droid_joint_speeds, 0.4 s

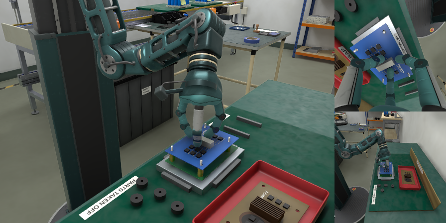R joints -30 9 112 -39 -104 -122, 419 120 83, 0 0 -100, -72 69 0, 31, tips 0 -24 152, 20 11 152, -21 12 152. Torso joints 705. Base. Camera 842 -242 428, -75 49 -46, 55 84 0

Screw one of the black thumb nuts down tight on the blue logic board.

[0.01, 0.05, 0.07, -0.03, -0.11, -0.05, 0.75, 0.000, -0.006, 0.001, 0.005, 0.003, 0.002, -0.006, 0.000, 0.001, 0.000, 0.000, 0.000, 0.000]
